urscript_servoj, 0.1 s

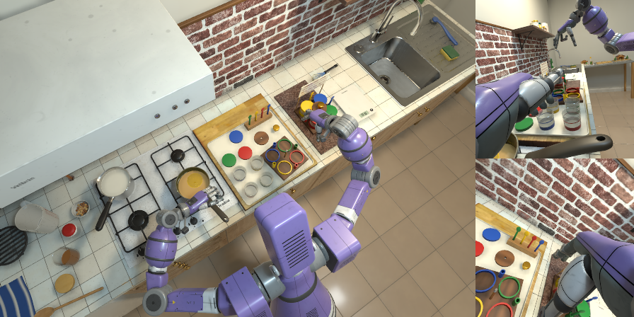R joints 100 68 -25 102 71 -105 24, 478 -394 326, 7 0 -100, 99 -7 7, 96, tips 15 -12 123, 24 101 126, 6 107 125, -10 40 66. L joints 86 64 -54 108 134 -59 -28, 427 114 190, -26 -55 -80, -44 80 -41, 0, tips 64 -96 80, 23 -80 105, 4 -84 111, -13 -79 106. Torso joints 438. Base. Camera 114 193 1411, 34 -20 -92, -51 -86 1
servoj([1.7417, 1.1788, -0.4317, 1.7839, 1.2397, -1.8377, 0.4159]) # right
rq_move(0) # right
set_thumb([0.015, -0.012, 0.123]) # right
set_index([0.024, 0.101, 0.126]) # right
set_middle([0.006, 0.107, 0.125]) # right
set_ring([-0.010, 0.040, 0.066]) # right
servoj([1.5068, 1.1201, -0.9402, 1.8863, 2.3396, -1.0279, -0.4933]) # left
rq_move(255) # left
set_thumb([0.064, -0.096, 0.080]) # left
set_index([0.023, -0.080, 0.105]) # left
set_middle([0.004, -0.084, 0.111]) # left
set_ring([-0.013, -0.079, 0.106]) # left
set_torso([0.438])
set_base([0.000, 0.000, 0.0000])

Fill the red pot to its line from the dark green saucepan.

servoj([1.7585, 1.1819, -0.4462, 1.7739, 1.2356, -1.8365, 0.4120]) # right
set_index([0.024, 0.105, 0.125]) # right
set_ring([-0.010, 0.040, 0.065]) # right
servoj([1.4493, 1.0859, -0.9504, 1.8764, 2.3571, -1.0223, -0.5754]) # left
set_base([0.000, 0.000, 0.0004])
